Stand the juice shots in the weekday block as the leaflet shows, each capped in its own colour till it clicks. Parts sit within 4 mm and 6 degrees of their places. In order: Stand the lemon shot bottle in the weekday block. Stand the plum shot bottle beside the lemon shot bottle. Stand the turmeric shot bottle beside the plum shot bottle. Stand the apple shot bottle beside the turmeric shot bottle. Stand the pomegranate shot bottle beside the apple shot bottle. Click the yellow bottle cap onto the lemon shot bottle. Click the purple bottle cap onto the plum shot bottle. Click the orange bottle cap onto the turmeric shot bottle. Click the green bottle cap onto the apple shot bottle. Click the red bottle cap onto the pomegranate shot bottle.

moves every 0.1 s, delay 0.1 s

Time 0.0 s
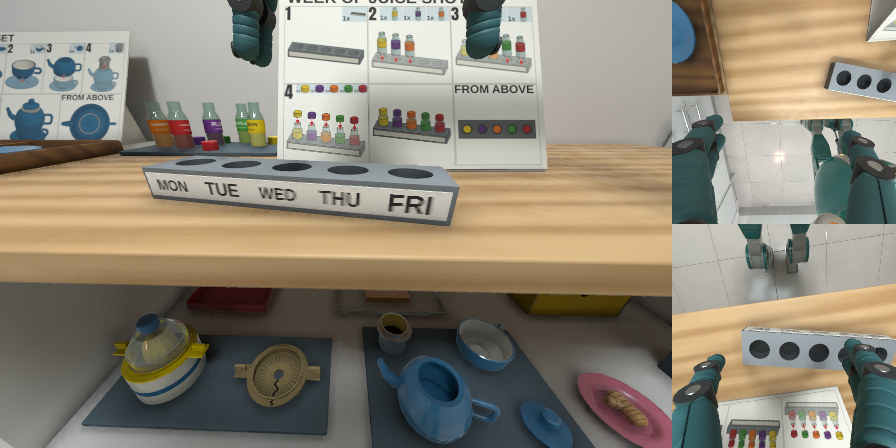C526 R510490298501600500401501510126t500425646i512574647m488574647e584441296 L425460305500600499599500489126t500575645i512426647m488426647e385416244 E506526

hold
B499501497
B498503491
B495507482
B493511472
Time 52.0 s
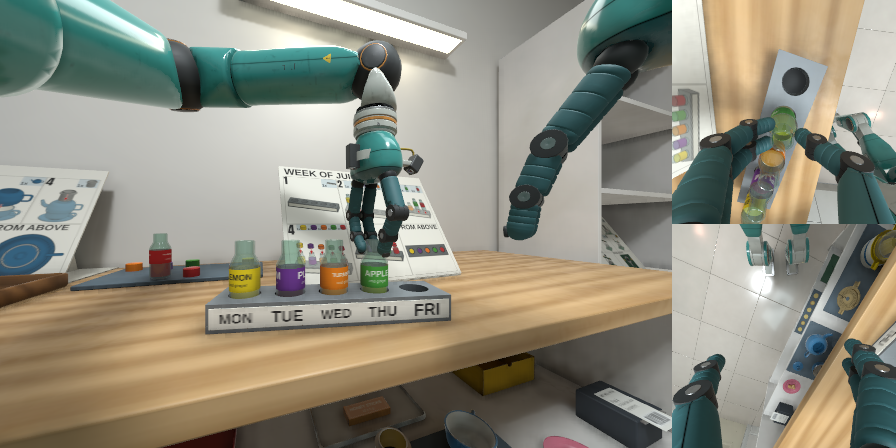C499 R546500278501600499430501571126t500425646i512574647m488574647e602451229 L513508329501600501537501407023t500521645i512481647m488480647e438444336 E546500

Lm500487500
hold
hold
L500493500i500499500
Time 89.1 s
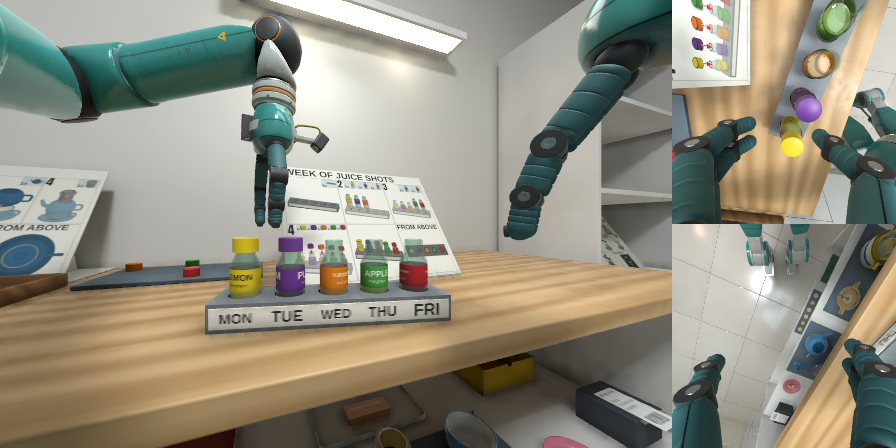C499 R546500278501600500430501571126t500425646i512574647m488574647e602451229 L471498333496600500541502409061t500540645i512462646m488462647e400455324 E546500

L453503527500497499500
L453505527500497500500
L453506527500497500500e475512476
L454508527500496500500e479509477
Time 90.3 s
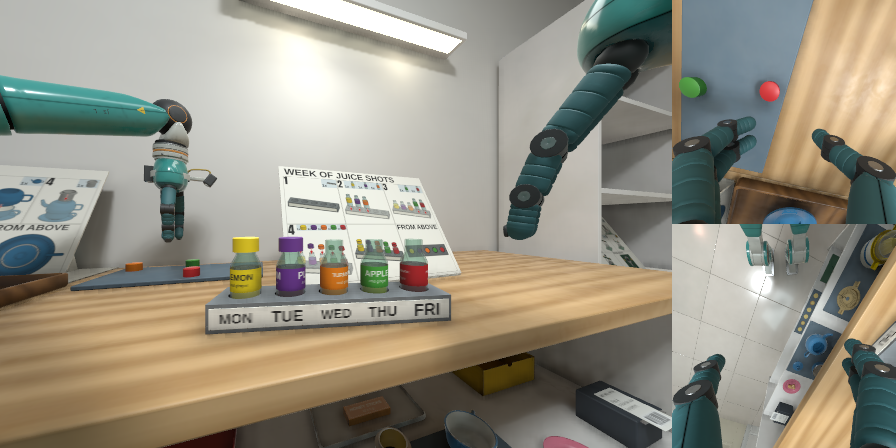C499 R546500278501600500430501571126t500425646i512574647m488574647e602451229 L408506368499600499554500416061t500540645i512462646m488462647e379468303 E546500

L454508528501497500500
L454508528501497500500
L455508527501497500500
L460507525501497501500
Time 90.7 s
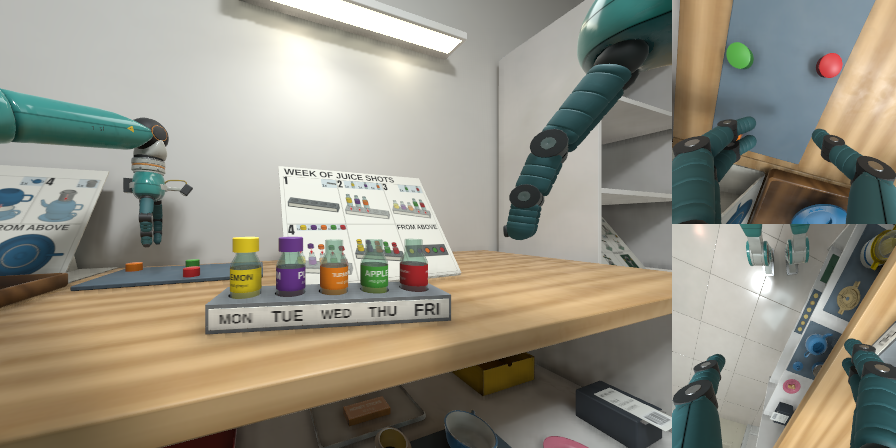C499 R546500278501600500430501571126t500425646i512574647m488574647e602451229 L390509378500600499557499418061t500540645i512462646m488462647e380467305 E546500

L466507521501497501500
L474506517501498500500
L481505514
L487504510501499501500
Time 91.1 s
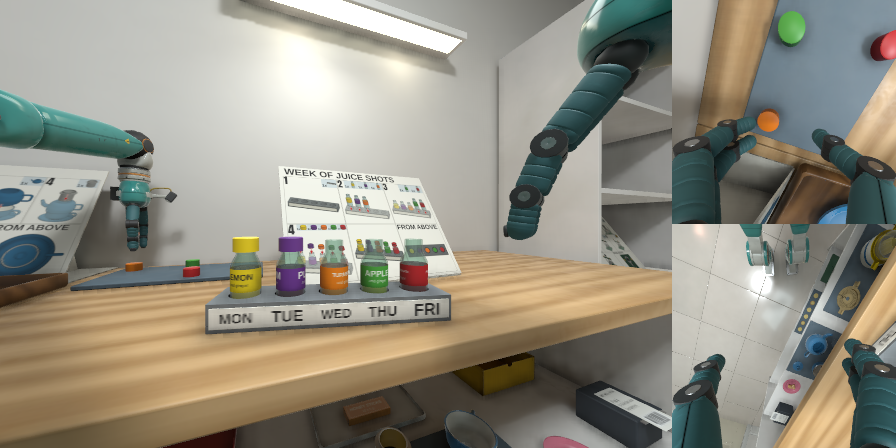C499 R546500278501600500430501571126t500425646i512574647m488574647e602451229 L376512386501600500560499420061t500540645i512462646m488462647e385466312 E546500

L492503506
L496502503
L499502502
hold
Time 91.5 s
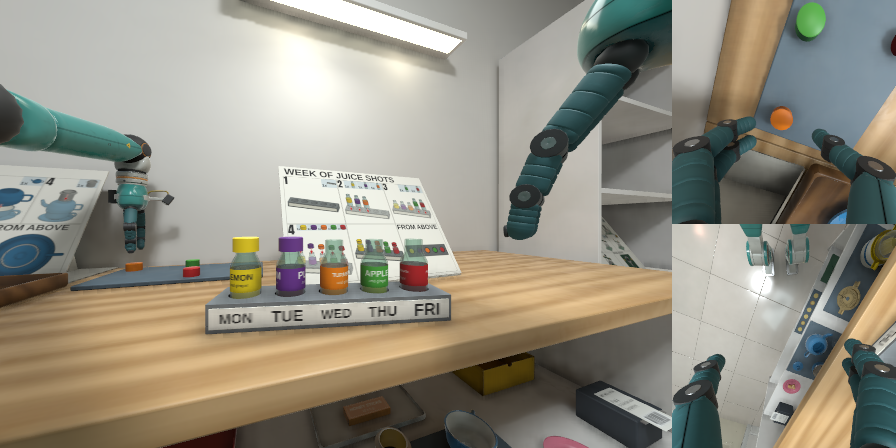C499 R546500278501600500430501571126t500425646i512574647m488574647e602451229 L373514388500600500560500420061t500540645i512462646m488462647e388465316 E546500

hold
hold
L500504500t500495500i500505501m500505500
L500509501
L501513501t500495500i500505500m500505500
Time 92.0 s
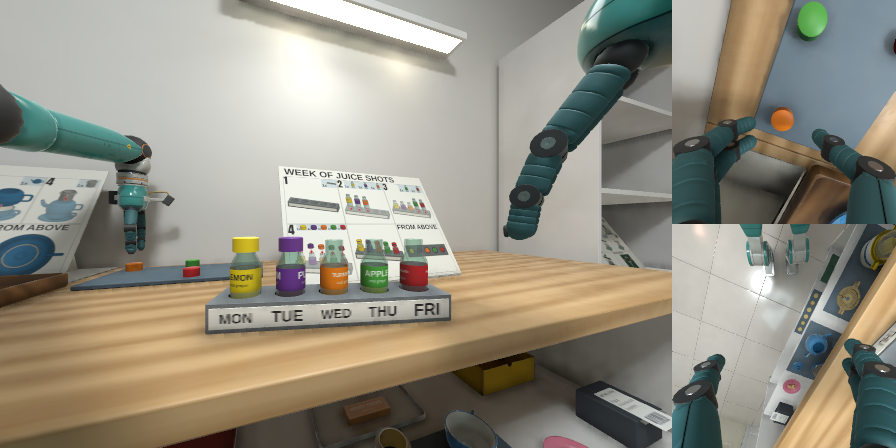C499 R546500278501600500430501571126t500425646i512574647m488574647e602451229 L373515388500600500560501420057t500538645i512464647m488463647e388466316 E546500

L501515501t500495500i500505500m500505500
L500515501t500495500i500505500m500506500
L500514501500500499500t500495500i500505500m500506500
L500511500t500495500i500505500m500506500
